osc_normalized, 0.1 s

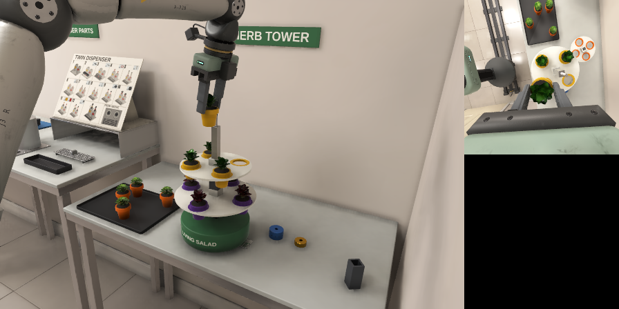R 580 -54 395, 2 21 -98, 100 -9 1, 46. Base. Camera -58 -470 560, 82 45 -35, 49 -87 2

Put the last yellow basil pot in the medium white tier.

[0.137, -0.047, -0.076, -0.006, 0.009, 0.074, 0.26, 0.000, 0.000, 0.000]
